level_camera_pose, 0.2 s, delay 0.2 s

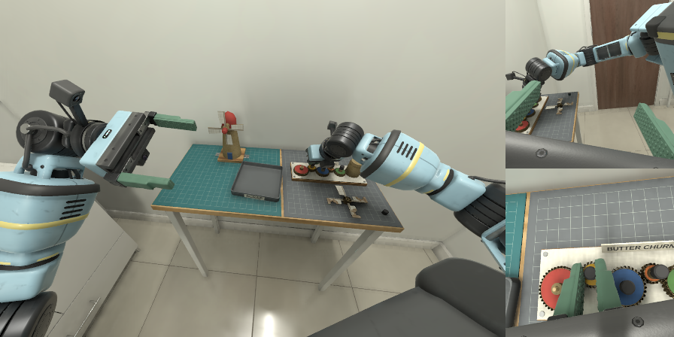R 235 406 505, -4 81 58, 100 0 7, 14. L -126 165 234, 99 7 -11, -13 32 -94, 110. Head -17 41. Camera 463, 0 66 75, 100 0 0
R559601376496581558600500507014 L468541308599507489487532406110 E500500

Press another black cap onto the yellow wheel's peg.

R559601376496583556600500507000 L468542309599507489487531406110 E499500
